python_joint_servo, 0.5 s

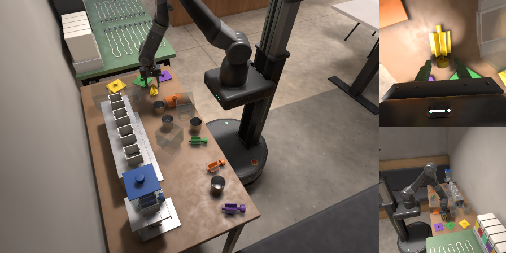R joints 22 53 99 1 28 -100, 447 -222 30, 0 0 -100, 98 -21 0, 54. Torso joints 475. Base. Camera 652 853 912, -24 -61 -76, -92 39 -1
arm.servo_j([0.376, 0.920, 1.725, 0.010, 0.492, -1.743])
arm.gripper.move(0.054)
torso.move(0.475)
base.move(0.000, 0.000, 0.000)

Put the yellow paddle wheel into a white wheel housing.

arm.servo_j([0.377, 0.947, 1.723, 0.012, 0.466, -1.746])
arm.gripper.move(0.017)
